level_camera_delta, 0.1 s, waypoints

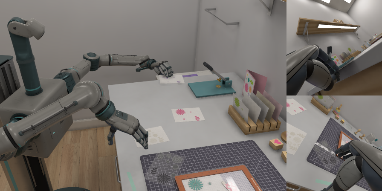R -62 597 690, 0 100 0, 100 0 1, 93, tips 15 -10 122, 21 103 119, 4 105 123, -13 105 119, -28 102 98. L 120 726 1391, 53 55 -65, -36 84 41, 0, tips 16 -42 119, 21 -57 122, 4 -58 122, -13 -58 120, -27 -59 108. Camera 1508, -1 52 85, 100 2 0

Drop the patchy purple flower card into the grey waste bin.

R500500500501499499500 L500496500500500500499t500496499i500505498m500504499r500504499l500502500
